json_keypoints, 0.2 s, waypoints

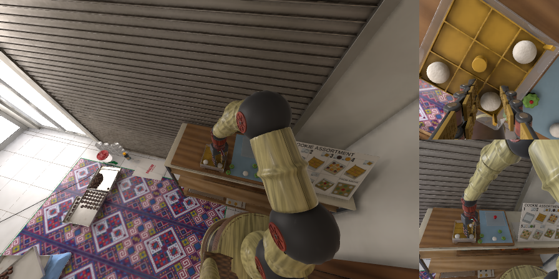R 463 200 79, -7 -3 -100, 48 -88 0, 34. Base. Camera 35 183 945, 56 9 -83, 15 -99 -1
{"arm": {"points": [470.9, 203.8, 198.2, 449.9, 223.3, 78.6, 475.6, 176.2, 78.4]}, "base": [0.0, 0.0, 0.000]}

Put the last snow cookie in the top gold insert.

{"arm": {"points": [471.2, 201.9, 219.1, 450.2, 221.4, 99.6, 475.9, 174.3, 99.4]}, "base": [0.1, 0.1, 0.000]}
